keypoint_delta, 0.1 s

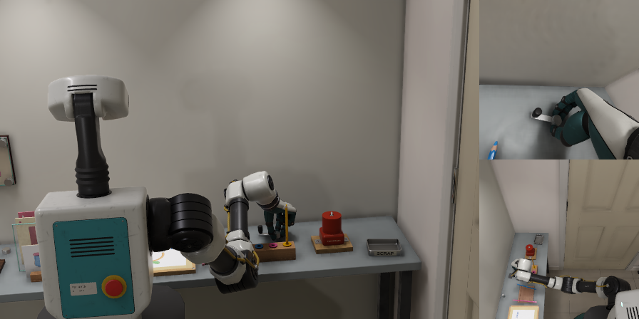R 69 978 1929, -1 100 0, 60 0 80, 14, tips 15 31 124, 24 61 125, 6 60 125, -10 42 56, -22 42 51. Base. Camera 992, -2 36 93, 100 4 0

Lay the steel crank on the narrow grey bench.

R500500500496500496503501505t500497500i500505500m500504500r500500501l500500500 B500500500
